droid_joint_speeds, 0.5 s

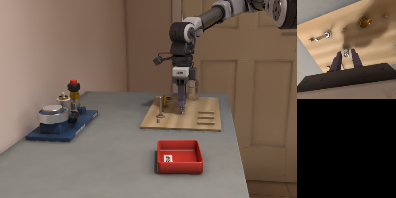R joints 81 97 -106 137 -97 74 -121, 553 -82 48, 0 0 -100, -6 -100 0, 30. Torso joints 659. Base. Camera 474 1038 360, 16 -95 -26, -99 -16 -2

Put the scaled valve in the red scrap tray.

[-0.05, 0.09, 0.21, -0.05, 0.23, 0.08, -0.03, 0.78, 0.000, 0.000, 0.000, 0.000]
